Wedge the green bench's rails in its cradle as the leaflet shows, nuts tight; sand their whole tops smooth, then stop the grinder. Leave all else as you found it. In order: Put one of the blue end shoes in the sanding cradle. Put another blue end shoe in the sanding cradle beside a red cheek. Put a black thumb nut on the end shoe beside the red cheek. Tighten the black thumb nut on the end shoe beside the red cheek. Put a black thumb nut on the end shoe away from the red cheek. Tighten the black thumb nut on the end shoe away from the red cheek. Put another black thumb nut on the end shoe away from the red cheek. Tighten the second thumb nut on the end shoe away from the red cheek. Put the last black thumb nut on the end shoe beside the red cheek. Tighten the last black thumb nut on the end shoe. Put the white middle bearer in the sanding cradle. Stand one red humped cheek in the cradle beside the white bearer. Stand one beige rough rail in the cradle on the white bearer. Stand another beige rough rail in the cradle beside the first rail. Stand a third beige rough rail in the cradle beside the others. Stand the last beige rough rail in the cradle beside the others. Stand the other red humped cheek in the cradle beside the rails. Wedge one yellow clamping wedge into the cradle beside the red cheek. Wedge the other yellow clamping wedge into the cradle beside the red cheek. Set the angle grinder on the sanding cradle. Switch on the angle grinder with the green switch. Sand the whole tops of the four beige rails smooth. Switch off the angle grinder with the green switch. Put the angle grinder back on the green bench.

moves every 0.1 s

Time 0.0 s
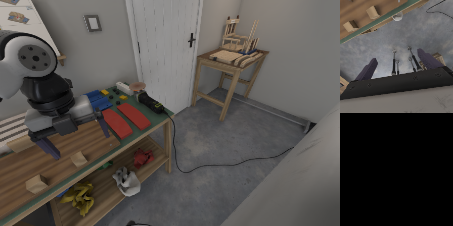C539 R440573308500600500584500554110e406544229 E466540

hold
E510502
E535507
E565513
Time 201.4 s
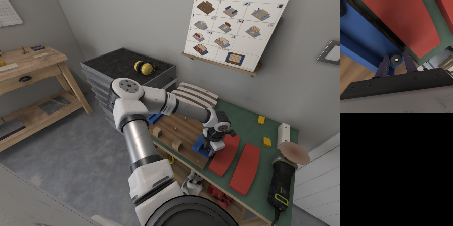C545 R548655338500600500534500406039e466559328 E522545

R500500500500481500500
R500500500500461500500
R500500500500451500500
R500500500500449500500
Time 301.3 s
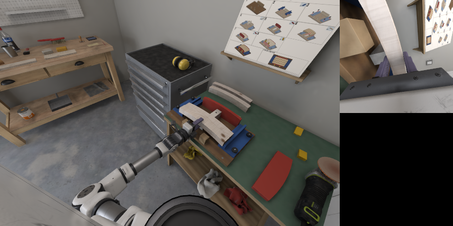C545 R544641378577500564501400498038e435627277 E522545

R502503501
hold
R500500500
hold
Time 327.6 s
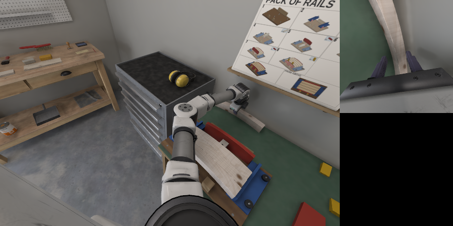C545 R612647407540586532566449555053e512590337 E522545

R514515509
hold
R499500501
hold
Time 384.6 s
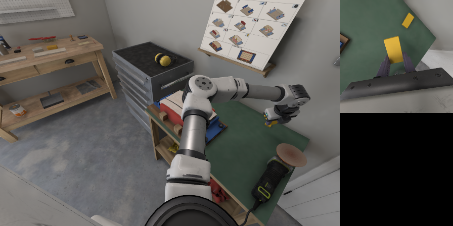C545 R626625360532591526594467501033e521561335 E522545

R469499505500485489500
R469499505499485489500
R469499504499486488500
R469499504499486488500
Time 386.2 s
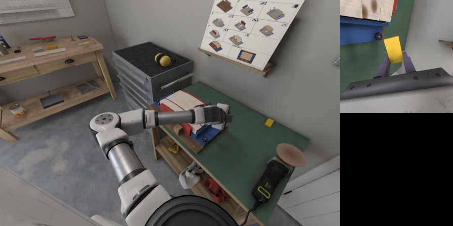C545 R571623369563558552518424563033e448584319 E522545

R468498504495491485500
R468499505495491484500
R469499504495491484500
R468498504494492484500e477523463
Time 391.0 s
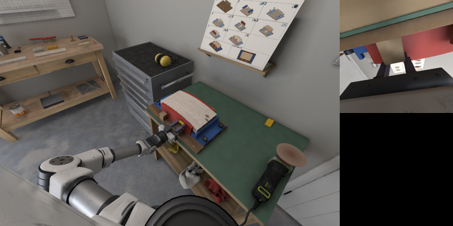C544 R517645379577497564436500577033e424593287 E522545

R502512501
R502514501
hold
R500502501500500500500
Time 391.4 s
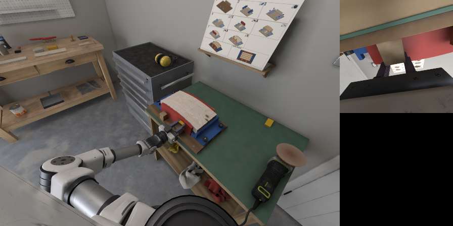C544 R517645380577497564436500577033e424594287 E522545

R501502501499500501500
R501502501
hold
hold
hold
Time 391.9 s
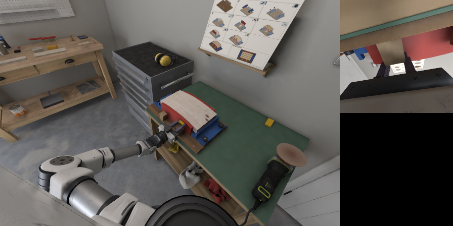C544 R517645379577497564436500577033e424593286 E522545

R500500500500500500500
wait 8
R500500500500500500511
R500501500499500501500
R501502500
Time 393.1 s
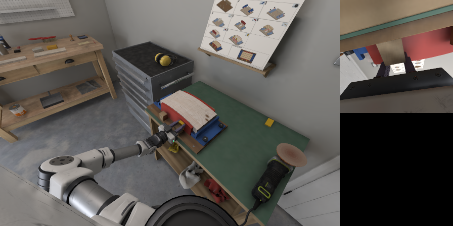C545 R517645379577497564436500577033e424593286 E522545

R501502500499500501500
hold
hold
R495496497500500501500
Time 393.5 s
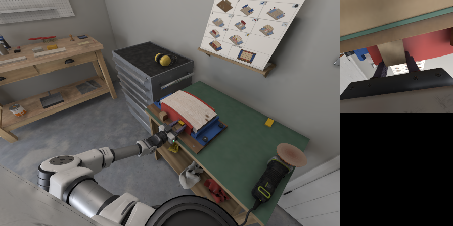C545 R517646379577499564436500577044e424593286 E522545

R487489490501501503500
R482485485503503506500
R483484484505505511500
R487485486507507514500
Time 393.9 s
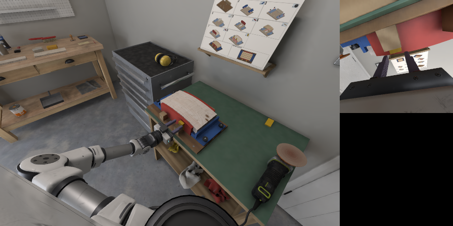C544 R511640374579503561439491579044e421581282 E522545

R491484487508508515500
R498483487508508515500
R506482486508508514500
R513483487509508514500
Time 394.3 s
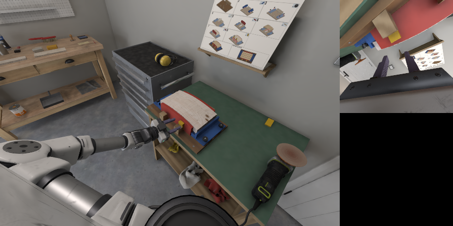C544 R509633368584515553453469583044e421564281 E522545

R518485489509508514500
R521487490509508514500
R522488490509508514500
R523488490510508514500
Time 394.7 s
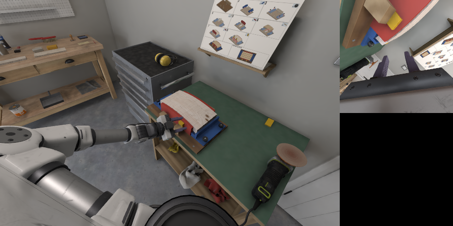C545 R518627363585526546472449581044e424554282 E522545

R524488491510508514500
R524488491510507514500
R524488492510506514500
R524488492511505514500
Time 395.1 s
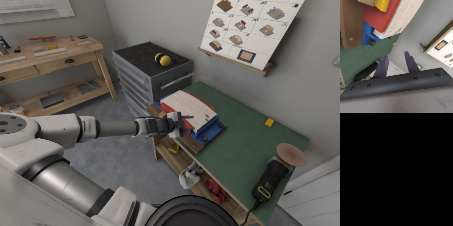C545 R527622359584536542491435575044e426548283 E522545

R524488492511505514500
R522489492511505514500
R522489493511505514500
R522489493511504514500
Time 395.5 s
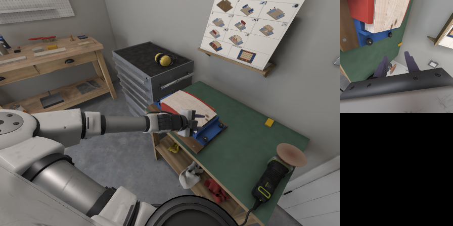C545 R538617355577547543514422561044e427548284 E522545

R523489493511503515500e507498513
R523491494511503515500e511497518
R523493496510503515500e511503522
R522497497510503515500e511511526
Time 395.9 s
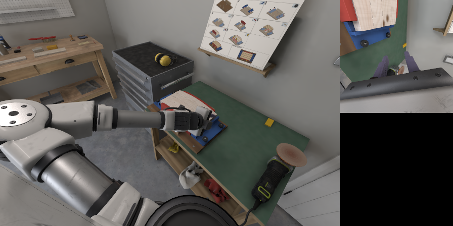C544 R547613353569555547532419549044e431548291 E522545

R521503498509503516500e518508531
R519510501509503516500e521507533
R514516505509504516500e521510531
R508516505507503513500
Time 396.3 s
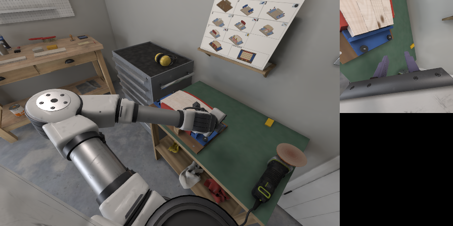C545 R556616353556564553556424533044e439552305 E522545

R503509503
hold
R500500500500500500500
hold
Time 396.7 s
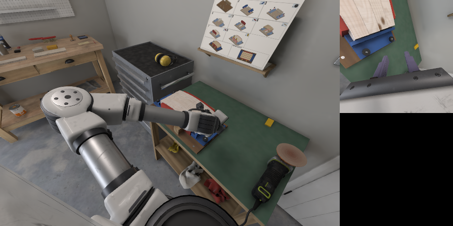C544 R557619354553565554560426531044e441553308 E522545

B503501496
B513506484
B528513468
R501502502500500500500 B540519454
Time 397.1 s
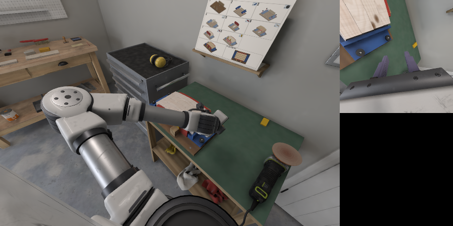C544 R557618354553565555560426530044e441553309 E522545

B547521447
B546520447
B539517455
B526512469
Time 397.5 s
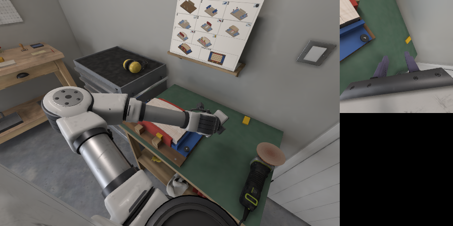C545 R557619353553565554560426530044e441553307 E522545

B511505487
R499498498
hold
hold
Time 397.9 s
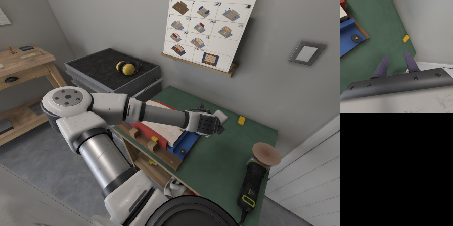C544 R557619354553565555560426530044e441553308 E522545

hold
hold
hold
R511507507501504505500
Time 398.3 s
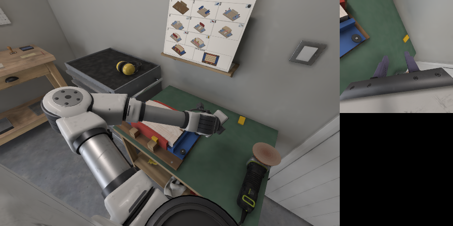C544 R557619353553565555560426530044e441553308 E522545

R523515515503508510500e531500528
R530519520504509513500e538505534
R530520520503510514500e542500531
R530519519503511514500e546492527
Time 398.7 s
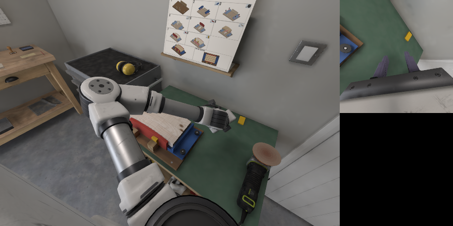C545 R567625360549570552573435520044e457553320 E522545

R530519520503511514500e547493524
R531519520503512513500e542506522
R531520520503512513500e541512520
R530520519502512513500
